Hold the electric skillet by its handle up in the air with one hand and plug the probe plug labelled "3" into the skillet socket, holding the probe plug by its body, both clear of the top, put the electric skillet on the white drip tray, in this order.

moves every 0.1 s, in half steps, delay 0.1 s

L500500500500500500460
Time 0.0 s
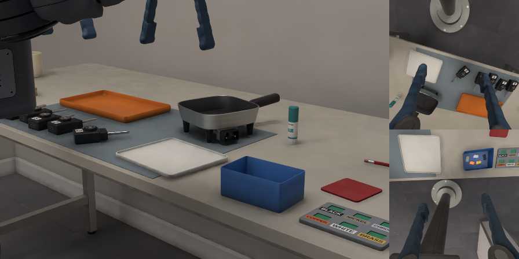C516 R492539515500600500580500440124e533486443 L430541570500600500420500559124e363497615

L510504506500494498460
L525510515502482494460
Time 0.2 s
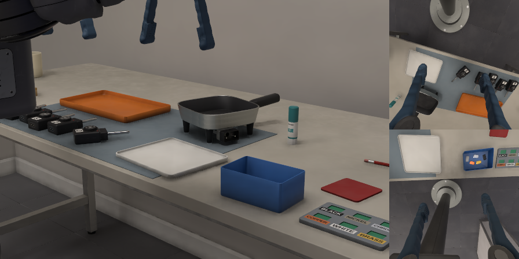C516 R492539515500600500580500440124e533486443 L430541570500600500419500559124e363497615

L551518530504464490500
L578528545507446484460
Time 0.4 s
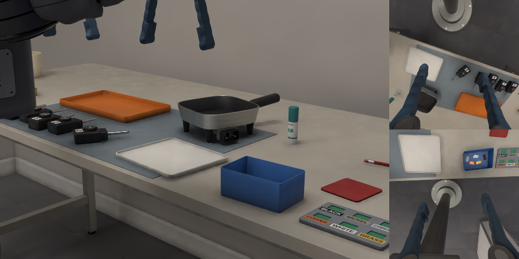C516 R492539515500600500580500440124e533486443 L433542572502600500416501554108e363498615

L596534556505434478471
L606538562505428474500
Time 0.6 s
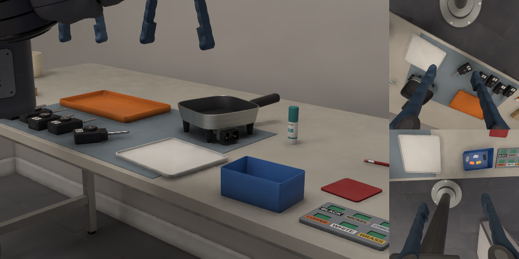C516 R492539515500600500580500440124e533486443 L440545576506600503408504539075e366499615

L610538564503424470500
L612540564499424470500
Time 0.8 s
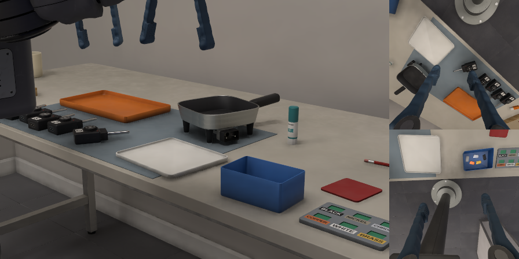C516 R492539515500600500580500440124e533486444 L449548582512599506402511517066e369502615

L612540564497424468500e538562497
L612538564495426466500
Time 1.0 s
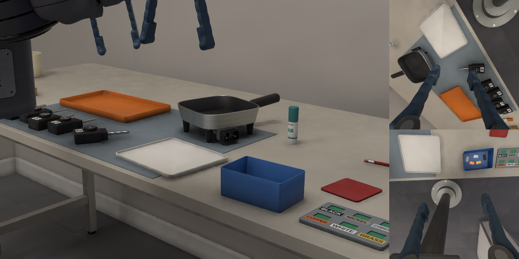C516 R492539515500600500580500440124e533486444 L459552588519598510402520494066e372506615

L612538564493426464500
L612538566489426464500
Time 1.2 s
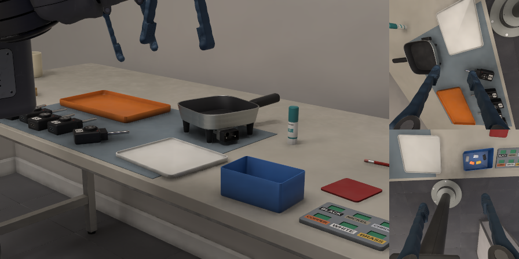C516 R492539515500600500580500440124e533486444 L469555594526596513408528472066e376512615

L612538566487428463500
L612538564485428461500e539552485
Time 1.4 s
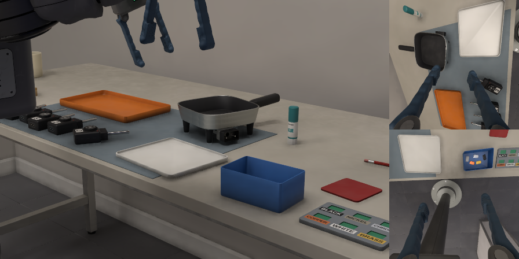C516 R492539515500600500580500440124e533486444 L479559600532593517421536451066e380517614

L612538564484430459500e537540485
L610538564482432457500e537532485
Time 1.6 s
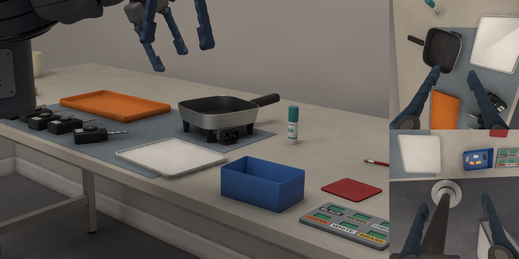C516 R492539515500600500580500440124e533486444 L488562606538590520438541434066e384522613

L612538564478432457500e541534482
L612538564476434455500e545536478
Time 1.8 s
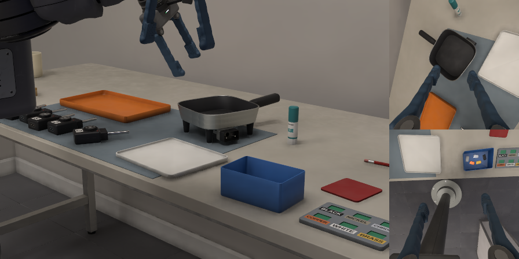C516 R492539515500600500580500440124e533486444 L498565612544586524458543420066e388525611

L612538564474436455500e549536476
L612536564472438453500e551536472
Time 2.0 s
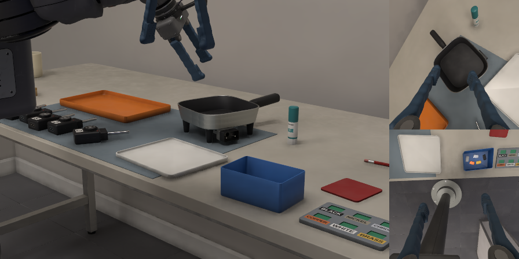C516 R492539515500600500580500440124e533486444 L508569618550582527481541411066e392528610

L612536564470440453500e555536466
L612536564468442451500e561534462
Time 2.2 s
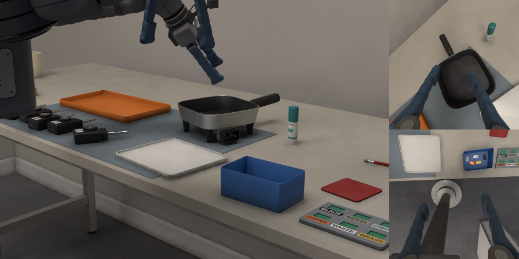C516 R492539515500600500580500440124e533486444 L517572623555578530504534406066e397531607

L608542562466444451500e564540454
L602546558466448451500e568540447
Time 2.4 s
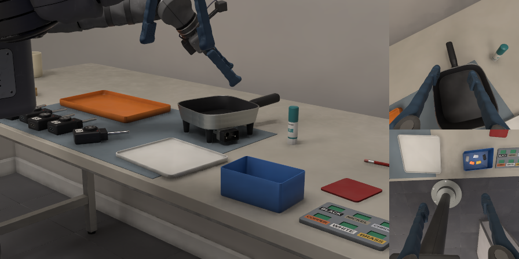C516 R492539515500600500580500440124e533486444 L527576629561573533524522406066e403533604

L586548547470456457500e562538448
L565542535475466465500
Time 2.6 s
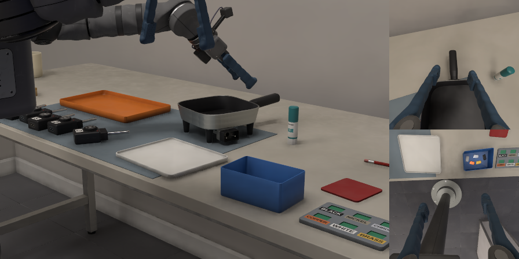C516 R492539515500600500580500440124e533486444 L536580635565567535541507409066e409537600

L541528522485478475500
L520516511
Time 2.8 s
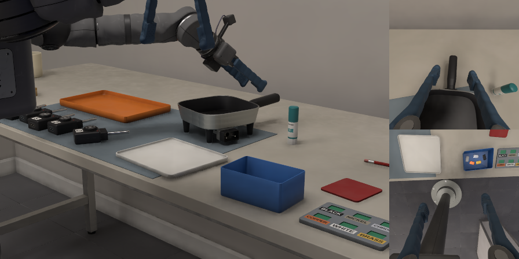C516 R492539515500600500580500440124e533486444 L541584638568563537550497413066e415539595

L508504504498496494500
hold
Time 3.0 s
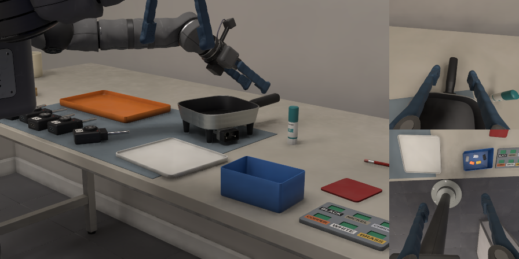C516 R492539515500600500580500440124e533486444 L543585639569562538552493415066e417541593

hold
L500504500
L504518502
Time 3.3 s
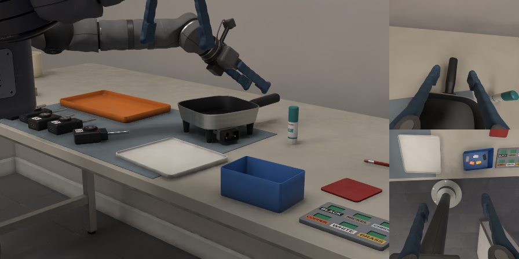C516 R492539515500600500580500440124e533486443 L543585639569561538552493415066e417541593

L508534504
L512550506
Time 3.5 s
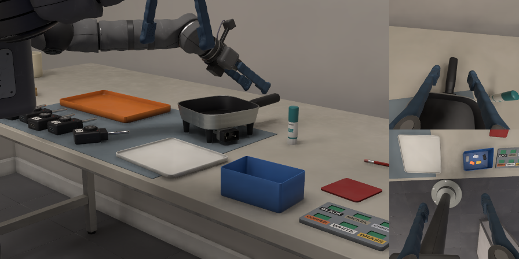C516 R492539515500600500580500440124e533486443 L543586639569561538552493415066e417542593

L514558509
L514552509
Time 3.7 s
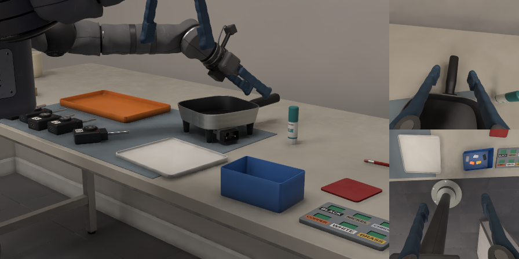C516 R492539515500600500580500440124e533486443 L544590639569561538552493415066e419543591

L512540506
L506524504
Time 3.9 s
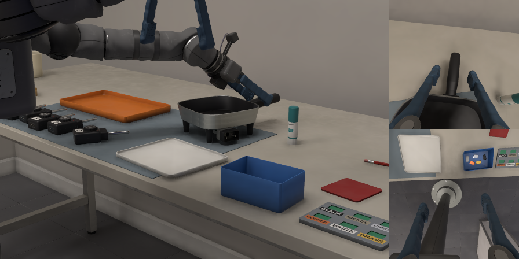C516 R492539515500600500580500440124e533486444 L545595640570561537552493415066e422544587

hold
hold
